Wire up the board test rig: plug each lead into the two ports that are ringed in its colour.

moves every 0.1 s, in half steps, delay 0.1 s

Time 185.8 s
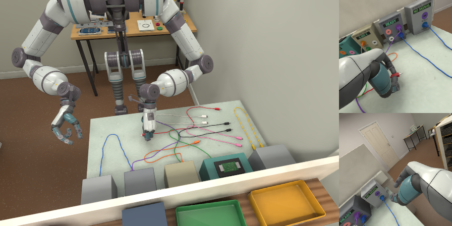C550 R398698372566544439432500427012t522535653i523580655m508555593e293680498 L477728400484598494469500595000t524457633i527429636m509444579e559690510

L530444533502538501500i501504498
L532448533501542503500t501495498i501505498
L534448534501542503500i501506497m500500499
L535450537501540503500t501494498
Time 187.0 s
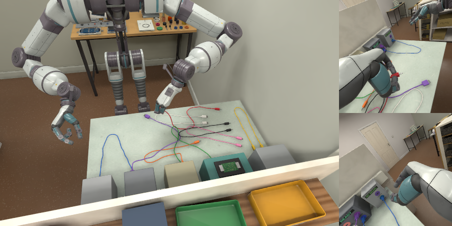C550 R398698372566544439432500427012t522535653i523580655m508555593e293680498 L498699422485599508549501587000t524457633i527429635m509444579e594645526

L560478527501540503500
L564484524501540503500
L566492523502542501500
L567496521502542501500
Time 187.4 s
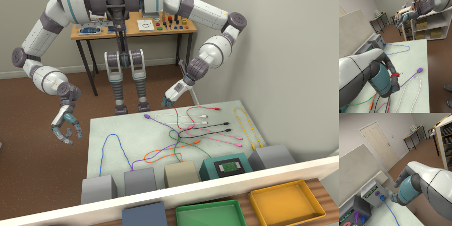C550 R398698372566544439432500427012t522535653i523580655m508555593e293680498 L510695428488599511572501570000t524456633i527429635m509444579e599634532

L568498519502542501500
L568500517502540501500e504484501
L568500519502540501500
L570500518502542501500
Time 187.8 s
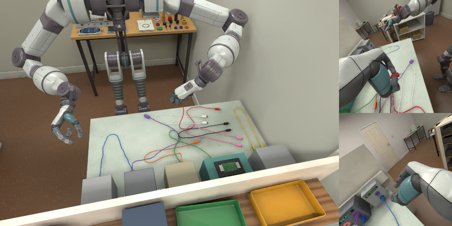C550 R398698372566544439432500427012t522535653i523580655m508555593e293680498 L523695432492599514588500547000t524456633i527429635m509444579e600630534

L554502516502534501500
L529502507
hold
Lt501496498i501505497
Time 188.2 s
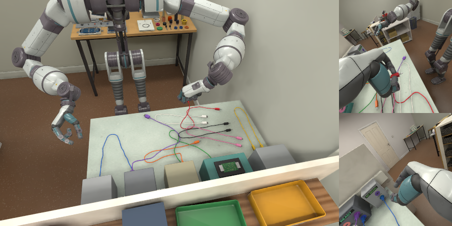C550 R398698372566544439432500427012t522535653i523580655m508555593e293680498 L533695434494599516595501530000t524456633i527429635m509444579e600629534

Lt501498499i501503498
L506500502501504498500m500500501
L527504508500516500500m500500502
L551506513500530500500
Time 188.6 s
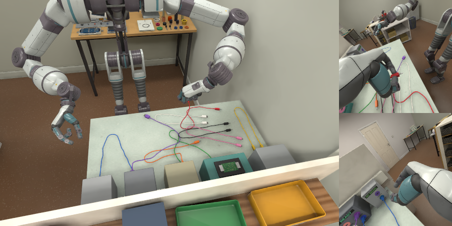C550 R398698372566544439432500427012t522535653i523580655m508555593e293680498 L533695434495599516596500528000t524457633i527429635m509444579e600629533

L565512516502538501500t500496499
L567514514502542501500i500504498
L565520514500542500500t501495498m500500499
L562524510500542500500t501495498i501506497
